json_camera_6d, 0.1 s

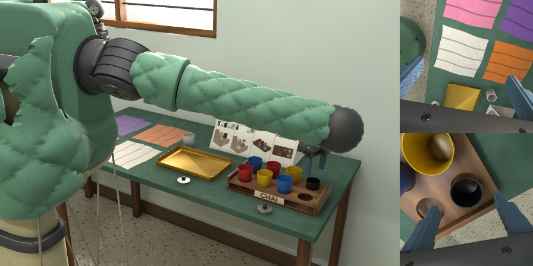R 436 137 1555, 0 92 39, 79 -24 56, 72. L -453 -338 1834, 0 92 39, 51 -33 79, 110. Base. Camera 1626, 1 -92 -39
{"right": {"position": [0.436, 0.137, 1.555], "rotation": [-0.609, -0.311, 0.730, 0.793, -0.237, 0.561], "gripper": 0.072}, "left": {"position": [-0.453, -0.338, 1.834], "rotation": [-0.857, -0.203, 0.473, 0.515, -0.333, 0.790], "gripper": 0.110}, "base": [0.000, 0.000, 0.000]}

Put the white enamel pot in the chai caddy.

{"right": {"position": [0.430, 0.093, 1.542], "rotation": [-0.609, -0.311, 0.730, 0.794, -0.235, 0.561], "gripper": 0.072}, "left": {"position": [-0.453, -0.338, 1.834], "rotation": [-0.859, -0.201, 0.471, 0.513, -0.334, 0.791], "gripper": 0.110}, "base": [0.000, 0.000, 0.000]}
